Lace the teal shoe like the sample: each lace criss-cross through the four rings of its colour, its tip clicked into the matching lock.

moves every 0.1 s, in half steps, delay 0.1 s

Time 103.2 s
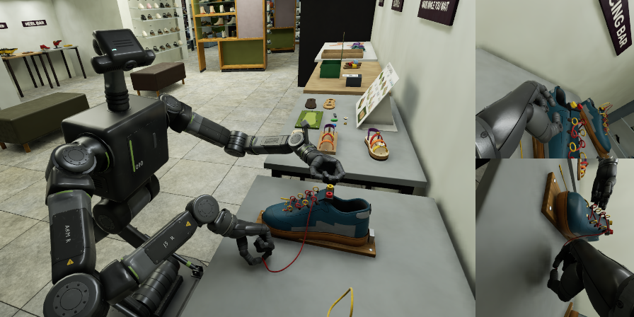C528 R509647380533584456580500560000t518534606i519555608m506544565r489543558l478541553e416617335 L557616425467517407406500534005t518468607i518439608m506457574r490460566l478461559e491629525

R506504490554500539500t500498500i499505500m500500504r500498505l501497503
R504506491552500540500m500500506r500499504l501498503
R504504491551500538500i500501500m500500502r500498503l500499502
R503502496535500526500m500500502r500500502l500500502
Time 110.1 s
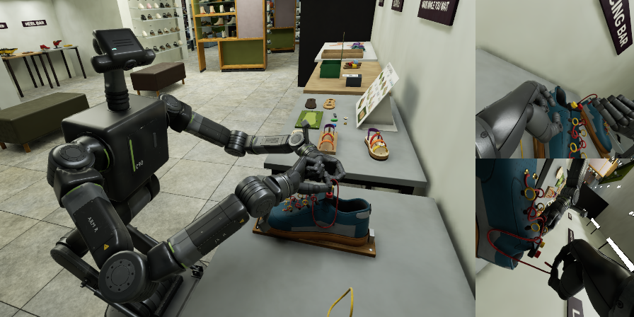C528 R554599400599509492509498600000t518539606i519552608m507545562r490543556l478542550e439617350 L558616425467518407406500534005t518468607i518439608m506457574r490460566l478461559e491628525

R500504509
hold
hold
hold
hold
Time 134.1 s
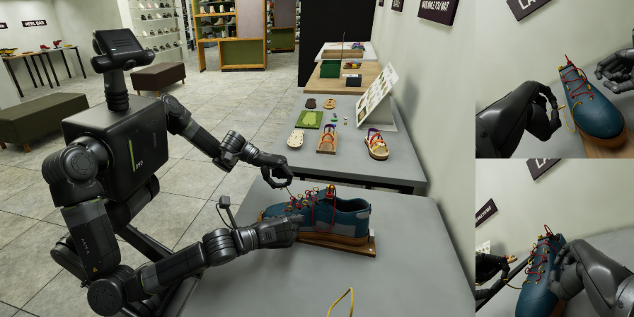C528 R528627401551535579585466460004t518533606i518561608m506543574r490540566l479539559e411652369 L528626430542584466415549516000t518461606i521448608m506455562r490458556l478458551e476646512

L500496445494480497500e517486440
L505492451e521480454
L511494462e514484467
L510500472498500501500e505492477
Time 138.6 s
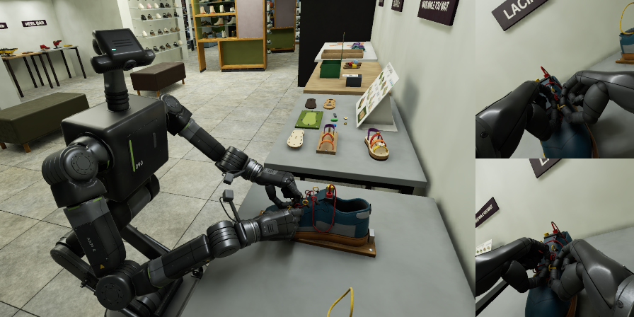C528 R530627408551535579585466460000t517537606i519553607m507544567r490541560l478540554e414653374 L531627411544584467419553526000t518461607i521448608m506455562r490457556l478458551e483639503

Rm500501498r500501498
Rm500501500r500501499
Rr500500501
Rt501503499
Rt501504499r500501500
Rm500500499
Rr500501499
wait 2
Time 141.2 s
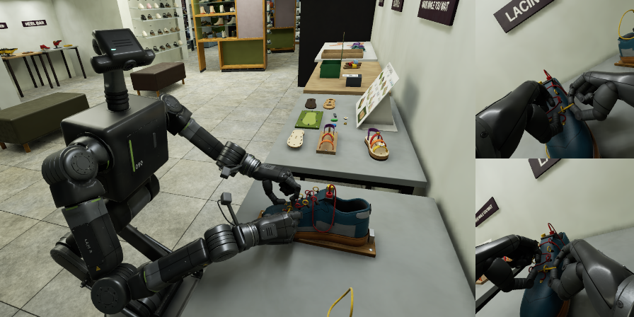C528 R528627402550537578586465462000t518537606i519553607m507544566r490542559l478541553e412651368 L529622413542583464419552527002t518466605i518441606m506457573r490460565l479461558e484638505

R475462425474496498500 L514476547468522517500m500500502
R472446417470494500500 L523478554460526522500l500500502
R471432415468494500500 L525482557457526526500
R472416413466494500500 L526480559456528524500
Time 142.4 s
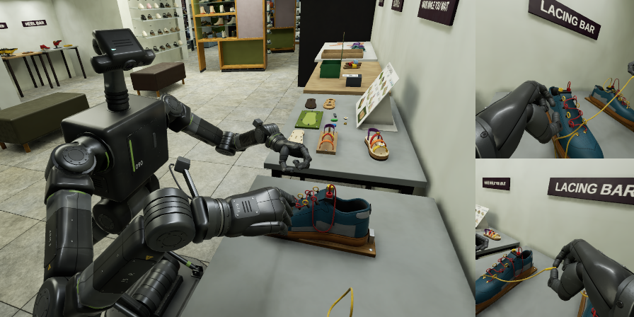C528 R512583351544578545588452499000t518537606i519553607m507544566r490542559l478541553e415609332 L537613434493552415414541531004t518467607i518439608m506457574r490460566l479461559e479635540

R473396414466496500500t500503498i500496498l500500499
R472396417468494500500r500500499
R473400419468494500500t501504498i501496498m500500499
R475408425472496499500t501505498i501495498m500500498r500501498l500500499
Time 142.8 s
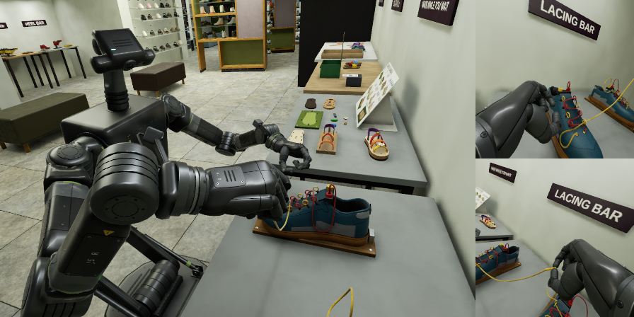C528 R507563334542586528588453512000t517537606i519553607m507544565r490542558l478541553e420591329 L537613434493551415414541531004t518467607i518439608m506457574r490460566l479461559e479635540

R477418433477498499500t501506497l500501499
R480432443t501507497i501494497
R484448454493500499500t501507496m500501499
R489468472
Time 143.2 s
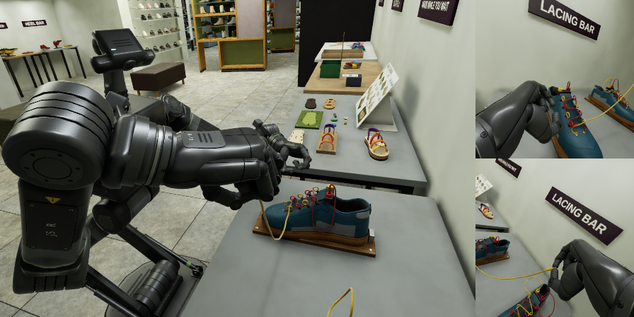C528 R503549320542589518587455520000t517538606i519552608m507544564r490543557l478542552e423576330 L537613434493551415414541531004t518467607i518439608m506457574r490460566l479461559e479635540

Rt502508496i502493496r499500499
hold
hold
hold
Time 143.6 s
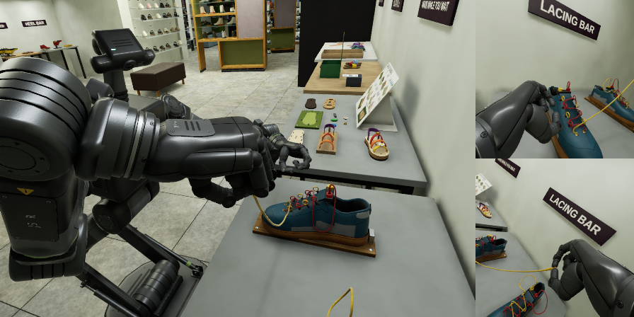C528 R502546318542589517587455520000t518538606i523552608m507545563r490543556l478542551e423574330 L537613434493552415414541531004t518467607i518439608m506457574r490460566l479461559e479635540

hold
hold
R500496504
hold
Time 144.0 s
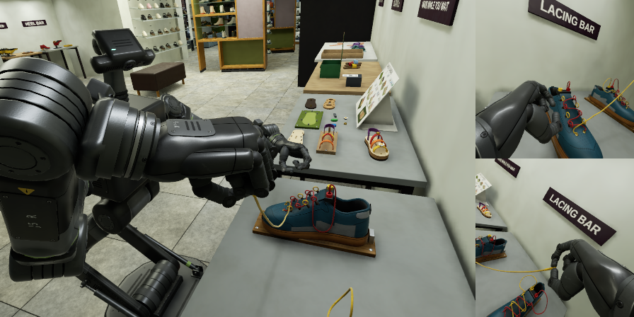C528 R502546318542589517587455520000t518538606i523552608m507545563r489543556l478542551e423574330 L537613434493552415414541531004t518467607i518439608m506457574r490460566l479461559e479635540

hold
Rt502508496i498492495l501500499
hold
hold
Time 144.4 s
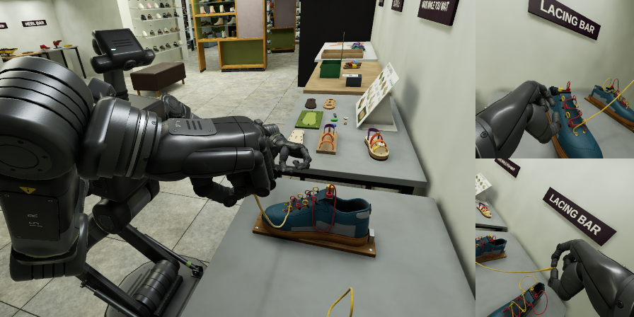C528 R503546318542589517587455520000t518538606i523552608m507545563r489543556l478542551e424574330 L537613434493552415414541531004t518467607i518439608m506457574r490460566l479461559e479635540

hold
R509542529484498500500
R520586553468494500500
R527616570459492500500
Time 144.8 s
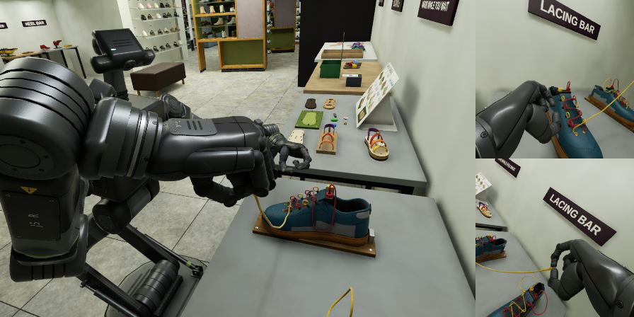C528 R504551321542590512587456523000t518538606i524552608m507545563r489543556l478542551e422581329 L537613434493552415414541531004t518467607i518439608m506457574r490460566l479461559e479635540

R527614570459492500500
R526616572459492500500
R526616572459492500500t503508496i497492494
R525616571459492500500
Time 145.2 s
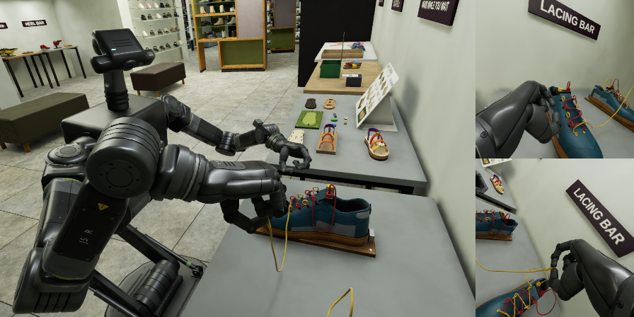C528 R509574333542590488585465539000t518538606i524552608m507545563r489543556l478542551e417596329 L537613434493552415414541531004t518467607i518439608m506457574r490460566l479461559e479635540

R527618570456492499500
R527616570456492499500
R527616570459492500500
R525618571459492500500
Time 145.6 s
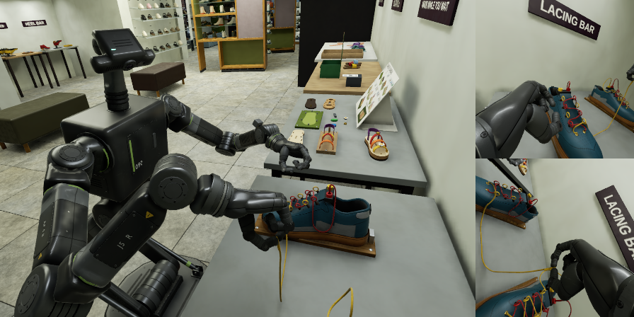C528 R515597345543583465583479551000t518538606i524552608m507545563r489543556l478542551e415607331 L537613434493552415414541531004t518467607i518439608m506457574r490460566l479461559e479635540

R525620571459492500500
R523616570461494499500
R517612568463494500500
R499604569472496499500
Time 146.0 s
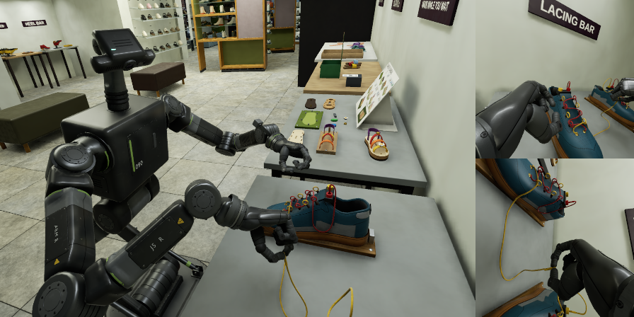C528 R520620358545571446581494559000t518538606i524552608m507545563r489543556l478542551e417618337 L537613434493552415414541531004t518467607i518439608m506457574r490460566l479461559e479635540

R480594568481496499500
R463580566
R457566563
R456550556e482532517
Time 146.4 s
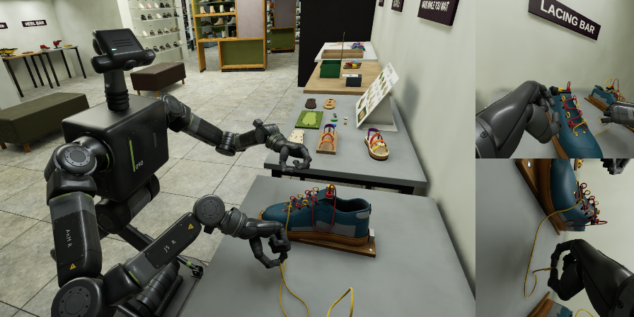C528 R516638370547564439579500561000t518538606i524552608m507545563r489543556l478542551e414628342 L537613434493551415414541531004t518467607i518439608m506457574r490460566l479461559e479635540

R463534548
R468520538
R474512532
R483506519
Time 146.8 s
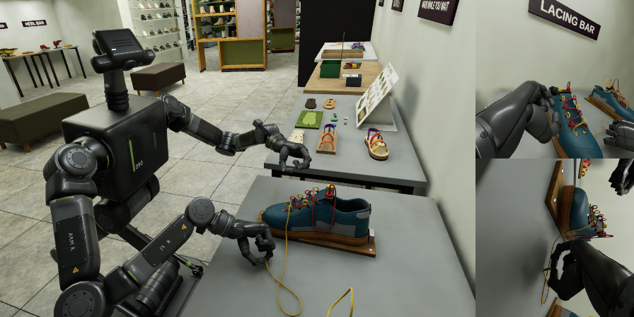C528 R510645379547564439579500561000t519538606i523552607m507545563r489543556l478542551e412632344 L537613434493551415414541531004t518467607i518439608m506457574r490460566l479461559e479635540

R491502509
hold
hold
hold
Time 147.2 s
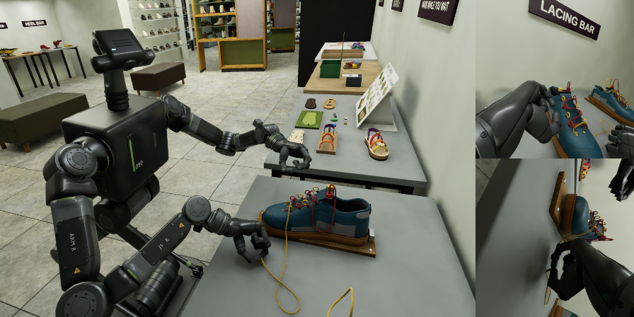C528 R508645381547564439579500561000t519538606i523552607m507545563r489543556l478542551e412633345 L537613434493551415414541531004t518467607i518439608m506457574r490460566l479461559e480635540

hold
hold
R499500498
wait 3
R499498498503500501500t502507497i497493495
R499498498507500505500t501502499i499497498
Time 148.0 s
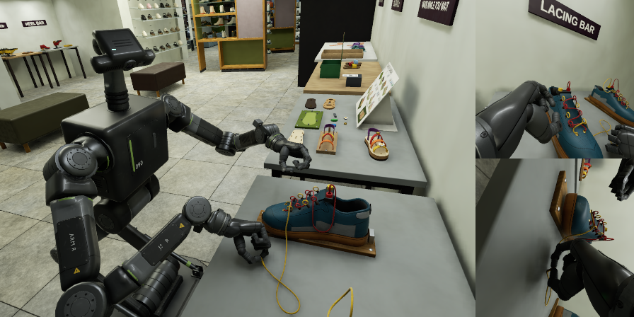C528 R508646381547564439579500561000t519538606i523552607m507545563r489543556l478542551e411633344 L537613434493551415414541531004t518467607i518439608m506457574r490460566l479461559e480635540

R502500495520500516500t500499500i500501500
R503500494532500526500t500498500
R506500490543502533500t500498500i501502500
R506502490549502539500t500498500i501502500
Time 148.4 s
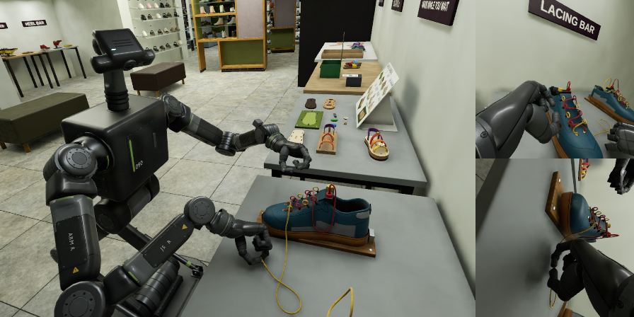C528 R509647380538578450579500561000t518536606i524553608m507545563r489543556l478542551e414629343 L537613434493551415414541531004t518467607i518439608m506457574r490460566l479461559e480635540

R506504490552500540500t500495500i500508500m500499503r500498502l500499502
R506504490554500539500i498508500m500498507r500499504l500499503
R506504490554500539500t500498500i496506500m500498507r501497505l501498506
R507504492550500536500t499500500i495503500m499499507r500499506l501499503
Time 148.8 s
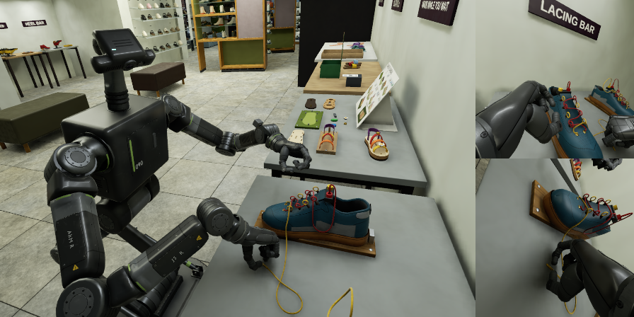C528 R509649379514597481580501560006t518531606i523561607m507544568r490542558l478541553e418626342 L537613434493551415414541531004t518467607i518439608m506457574r490460566l479461559e479635540

R503502496534500525500m499500505r500500504l500500502
Rr500500504l500500502
Ri499500500r500500502
R498498501r500500502
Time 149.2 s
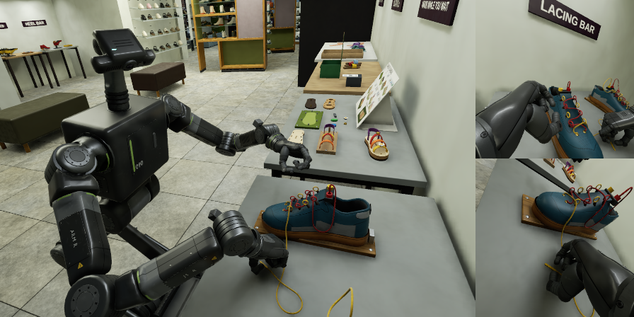C528 R509650379500600500580500560006t518532606i519562607m506543574r490540564l478540557e421625343 L537613434493551415414541531004t518467607i518439608m506457574r490460566l479461559e479635540

Rl500500502
Rr500500501
hold
Rl501499501
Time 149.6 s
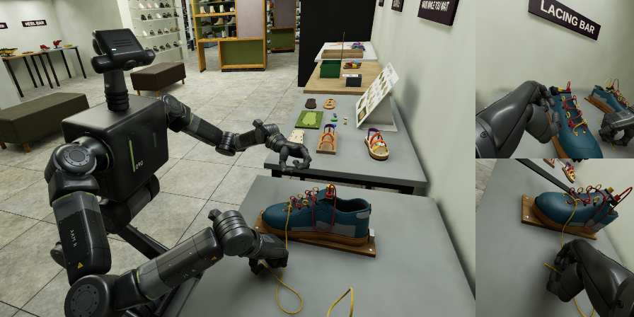C528 R509650379500600500580500560006t517532606i518562608m506543574r490540566l478540559e421625343 L537613434493551415414541531004t518467607i518439608m506457574r490460566l479461559e479635540

hold
hold
hold
hold
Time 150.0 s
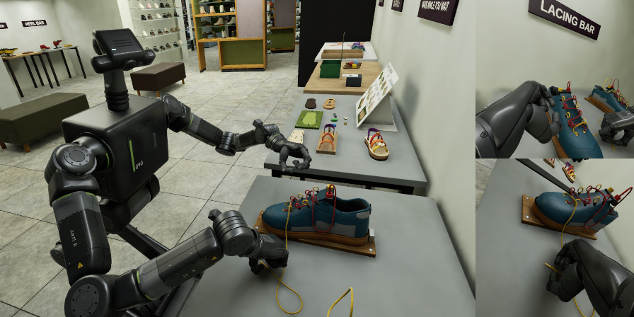C528 R509650379500600500580500560006t517532606i518562608m506543574r490540566l479539560e421625343 L537613434493551415414541531004t518467607i518439608m506457574r490460566l479461559e479635540

R503500501
R506502499500498500500
R506506499
R502506499
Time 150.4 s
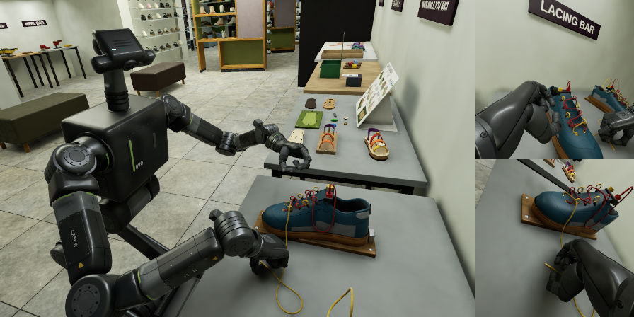C528 R510650379500600500579500561006t517532606i518562608m506543574r490540566l479539560e422625343 L537613434493551415414541531004t518467607i518439608m506457574r490460566l479461559e479635540

R498504501
hold
hold
Rt500505500i500495500
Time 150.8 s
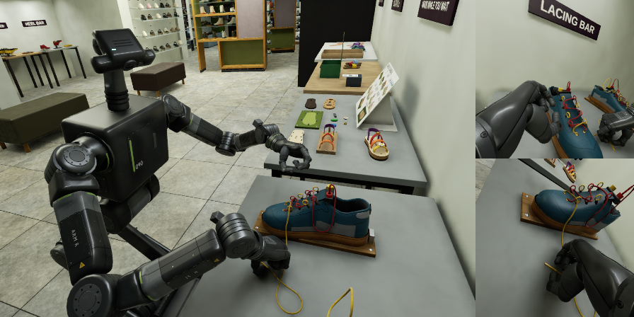C528 R510651379500600500579500561006t517532606i518562607m506543574r490540566l479539560e422626344 L537613434493551415414541531004t518467607i518439608m506457574r490460566l479461559e479635540

hold
hold
Ri500495500
hold
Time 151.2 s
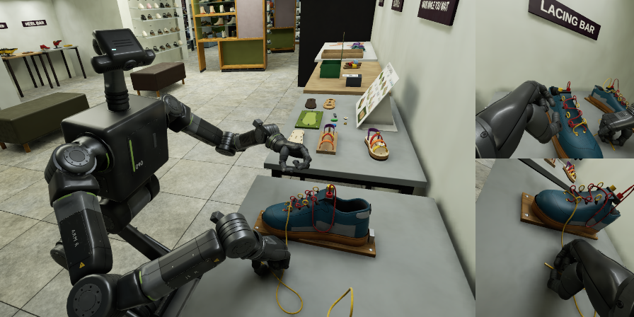C528 R510651379500600500579500561000t518537606i518557607m506543574r490540566l479539560e422626344 L537613434493551415414541531004t518467607i518439608m506457574r490460566l479461559e479635540

Rt500501500i501496500
Rt500502500i501496500
Rt500502500i500496500
Rt500504500i500497500
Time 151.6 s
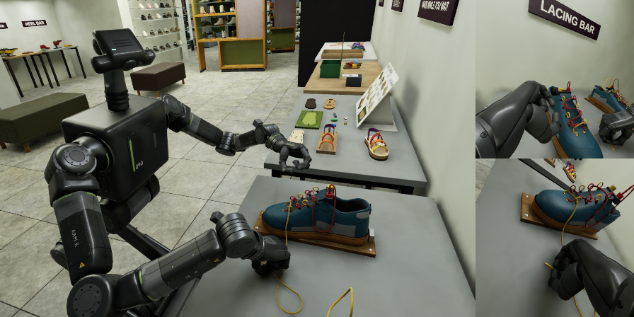C528 R510651379500600500579500561000t517538607i519553608m506543574r490540566l479539560e422626344 L537613434493551415414541531004t518467607i518439608m506457574r490460566l479461559e479635540

R497500499t500501499i500499500
Rt501504497i501496498m500500499r500500498l500500498
Rt501507496i501493496m500500497r500500497
Rl501500497
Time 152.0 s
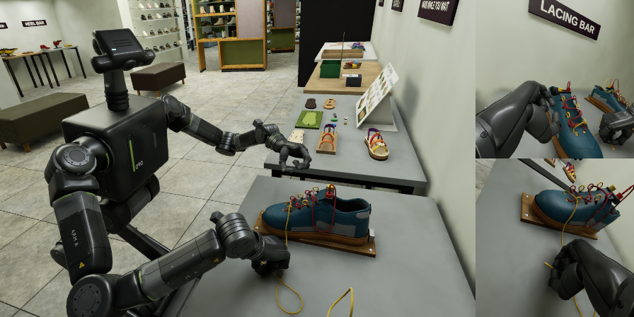C528 R510651379500600500579500561000t518539606i519552608m506543572r490540564l479539558e421626343 L537613434493551415414541531004t518467607i518439608m506457574r490460566l479461559e479635540

Rm500500497r500500497
Rm500500497r500500497l501501497
Rm500500497
Rm500500497r500500497l500500498
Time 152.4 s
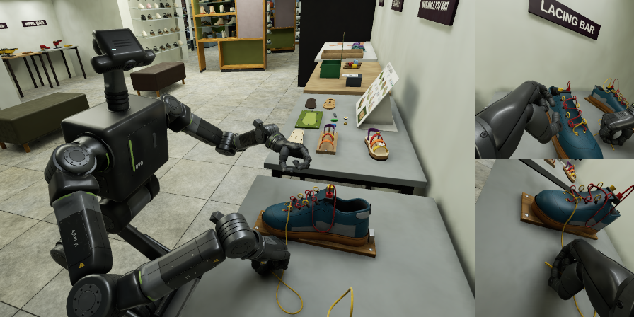C528 R510651379500600500579500561000t518539606i519552608m506543569r490540561l479540555e421626343 L537613434493551415414541531004t518467607i518439608m506457574r490460566l479461559e479635540

R500500500m500500497l500500498 L499502498498500501500
R500490500499502498500m500500497r500501497l500500498 L512524489487498509500
R501478502501504497500 L523548476474496519500
R505464504503512494500m500501497r500501498l500501498 L524554469474498519500
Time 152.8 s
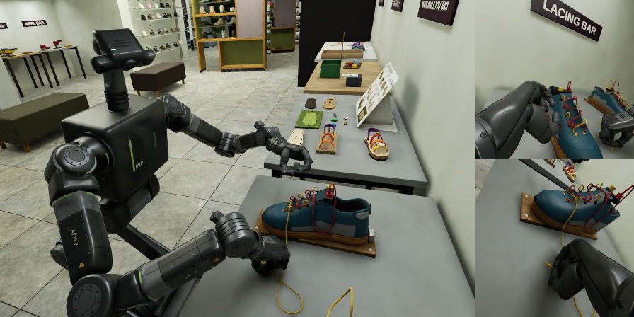C528 R511650379501600500580500560000t518539606i519552608m506543565r490541558l479540553e422625343 L540617432491544411412538527004t518467607i518439608m506457574r490460566l479461559e478638538

R507456508508522489500 L514542467481498515500
R511448512509534484500 L505524468
R513442516511542478500m500501499r499501499l500501499 L500518468
R517440518512546475500 L499508478
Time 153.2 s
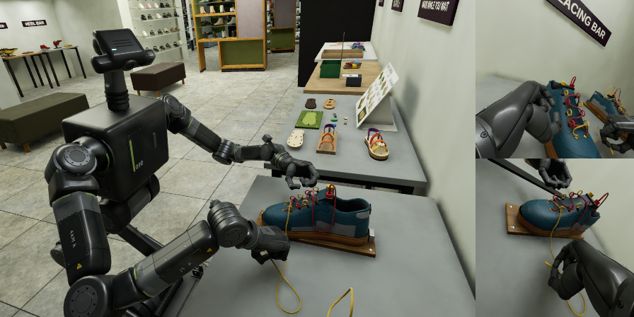C528 R513640381511599504590488543000t518539606i519552608m506545563r490541557l478541551e420626343 L542623425489536407409534524004t518467607i518439608m506457574r490460566l479461559e476642531

R517440518513548474500 L498504492500500500500
R518440520513550474500 L498498501
R518440520513550474500
R518440520513548474500
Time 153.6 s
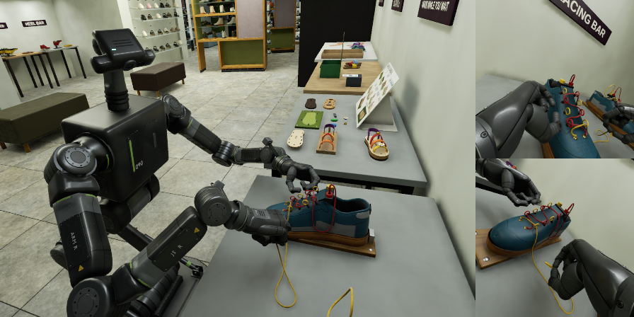C528 R518629384529595506595470510000t518539606i519552608m506545562r490542556l478542551e421630346 L542624424489536407409534524004t518467607i518439608m506457574r490460566l479461559e476642530

R519442522513548474500
R518452529513548474500
R520464539512548477500
R522482552512546477500
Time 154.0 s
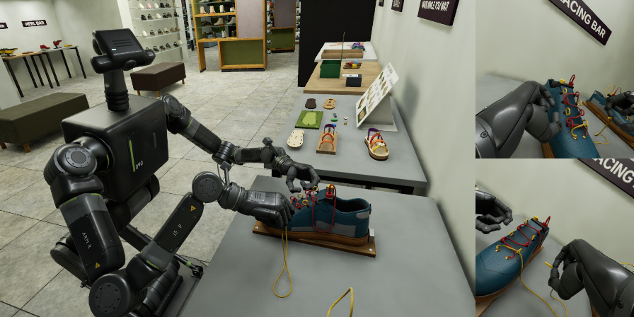C528 R522620389546589503587456477000t518539606i519552608m506545562r490542556l478542551e427636357 L542624424489536407409534524004t518467607i518439608m506457574r490460566l479461559e476642530

R525496566511544478500
R526510572509538479500
R526512572506532483500e537516575
R524512560505522488500e533496543
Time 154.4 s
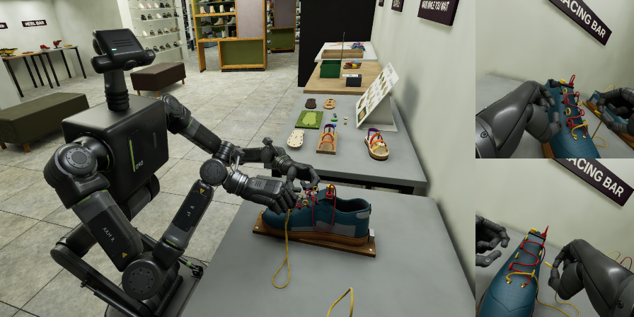C528 R528621402557582495571448453000t518539606i519552608m506545562r490542556l478542551e435642374 L542624424489536407409534524004t518467607i518439608m506457574r490460566l479461559e476642530

R526510547501512493500e532488528
R523512533501504497500
R518512520
R509506509
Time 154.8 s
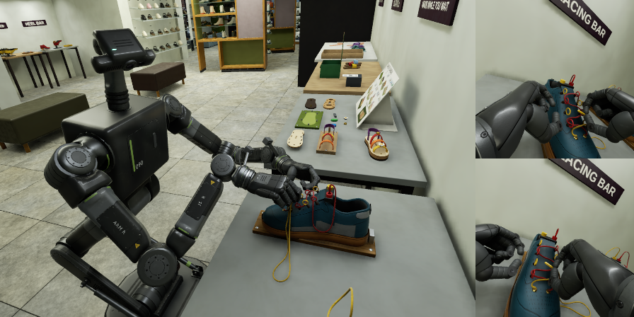C528 R533623410559580493567446449000t518539606i519552608m506545562r490542556l478542551e440641379 L542624424489536407409534524004t518467607i518439608m506457574r490460566l479461559e476642530

hold
hold
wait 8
L496496497
hold
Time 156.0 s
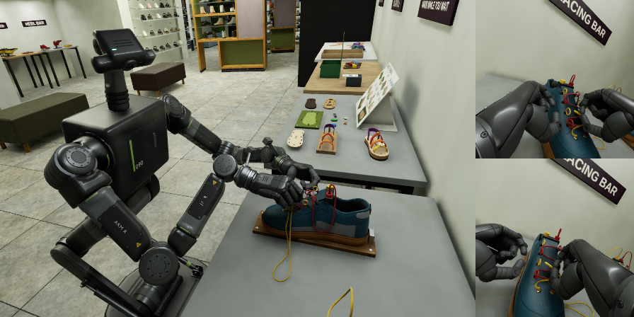C528 R533623410559580493567446449000t518539606i519552608m506545562r490542556l478542551e440641379 L542624424489536407409534524004t518467607i518439608m506457574r490460566l479461559e476642530

hold
hold
R503502501498498501500 L496498493
R505504502495496503500 L493498488
R508506502493494504500 L490500482
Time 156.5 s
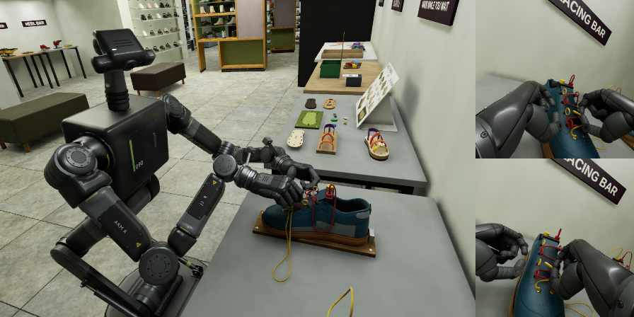C528 R534624410559580493567446450000t518539606i519552608m506545562r490542556l478542551e440640379 L541624423489535407409534524004t518467607i518439608m506457574r490460566l479461559e476642529

R508504502492492502500 L489498483499500498500
R508500507490490503500 L490498485
R508496510489486504500 L491498489
R509494511489482504500 L493498488
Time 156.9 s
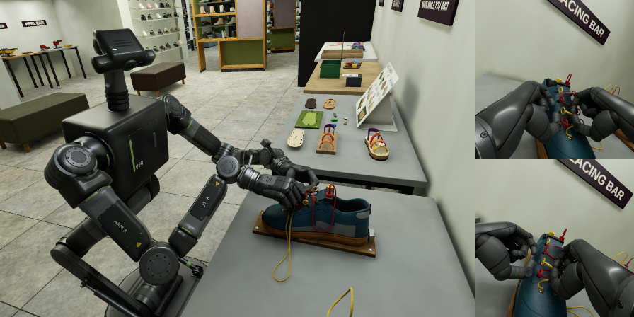C528 R536625412557582491572445458000t518539606i519552608m506545562r490542556l478542551e441639378 L540624420489535407409534523004t518467607i518439608m506457574r490460566l479461559e476644527

R509494511489482504500 L493498488
R509494513489482504500 L494498489
R508492514490482503500 L495498491
R503496510494488501500 L496498493
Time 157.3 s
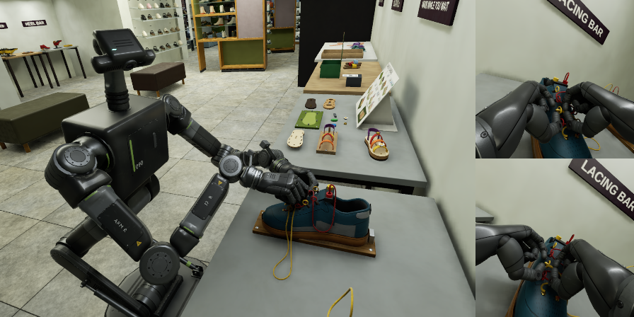C528 R538624414556582491578444470000t518539606i519552608m506545562r490542556l478542551e442636375 L539624418489535407409534523004t518467607i518439608m506457574r490460566l479461559e475644525

R499496503
hold
hold
hold
Li500503500
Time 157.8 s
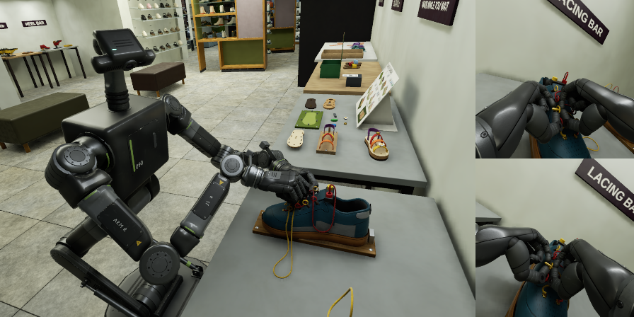C528 R538624415556582492579444474000t518539606i519552608m506545562r490542556l478542551e443636375 L539624418489535407409534523004t517467607i518439608m506457574r490460566l479461559e475644525

L497496499i500505500
hold
L498496501i500505500
Lt500498499i500501499
Lt501495498i501503498m500500498r500500498l500500499
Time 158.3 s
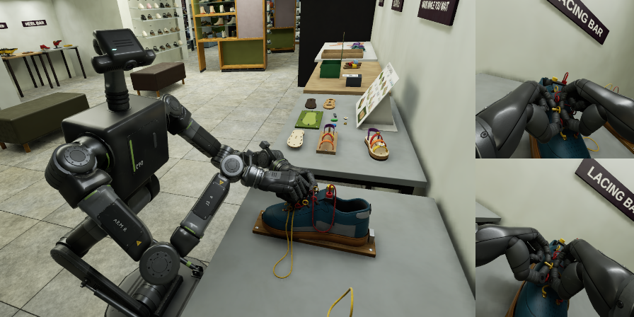C528 R538624415556582492579444474000t518539606i519552608m506545562r490542556l478542551e443636375 L539624418489535407409534523003t517468607i518443609m506457574r490460566l479461559e475644525

Li501503498m500500497r500500497l500500497
Lt501495498m500500497
Lt500497499i500503499m500500497r500500497l501500497
L497498499t500497499i500503499m500500497r500500497l501499498
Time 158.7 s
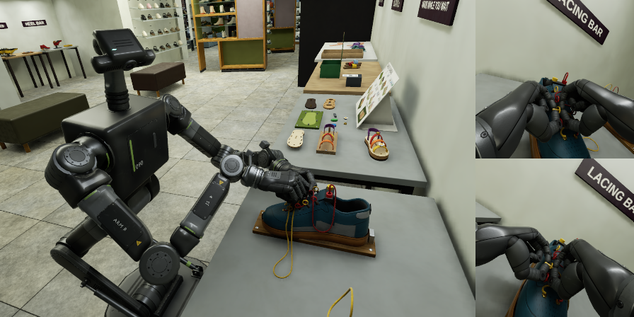C528 R538624415556582492579444474000t518539606i519552608m506545562r490542556l478542551e443636375 L539624418489535407409534523000t518463605i519446607m506457571r490460563l479461557e475644525

Lt500499500i500501500m500500497l501499498
Li500502500m500500497r500499498l500499498
Lt500499500i500502499m500500497r499499498
Lt500498499i500503498m500499498
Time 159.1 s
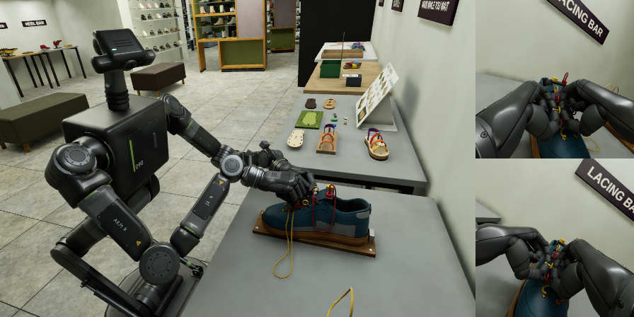C528 R538624414556582492579444474000t518539606i519552608m506545562r490542556l478542551e443636375 L539624418489535407409534523000t518463606i519446607m507456567r490459560l479459554e475644525

Lt500497499r499499498l500500499
hold
Lm500500499
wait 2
Rr500501500
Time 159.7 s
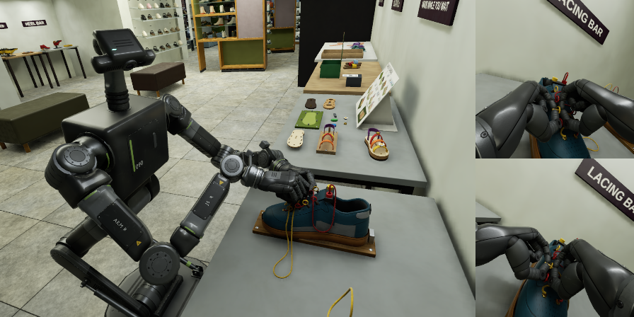C528 R538624414556582492579444474000t518539606i519552608m506545562r490542556l478542551e443636375 L539624418489535407409534523000t518462606i519446607m507456565r490458558l478459553e475644525

Rt500502498i500498498m500500502r500500502l500499501
Rt500497500i500505499m500499505r500499506l501498506
Rt500494501i499508500m500499510l501498505
Rt500493501i499509500m500499509l501499507
Rt500496500i499505500r500498504
